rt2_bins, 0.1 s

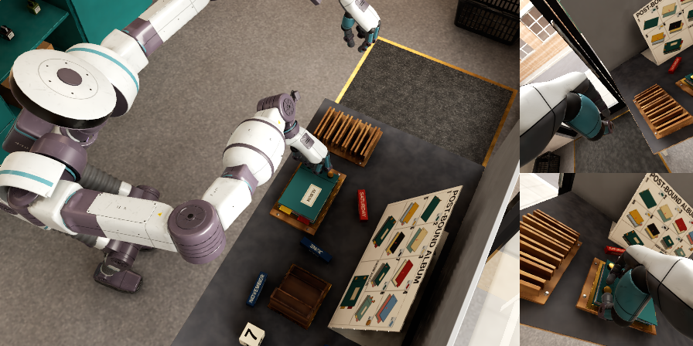R 759 159 906, -1 -2 -100, 93 -36 0, 10, tips 23 36 133, 26 79 136, 9 55 83. L 819 476 1124, -1 -1 -100, -97 26 0, 2, tips 21 -41 153, 24 -74 155, 9 -54 92. Base. Camera 845 -683 2372, -14 47 -87, 97 25 -1

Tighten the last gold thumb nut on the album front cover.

0 129 128 128 128 129 168 236 128 128 128 128 128 128 128 128 130 128 128 128 128 128 128 250 128 128 128 128 128 128 128 128 128 128 128 128
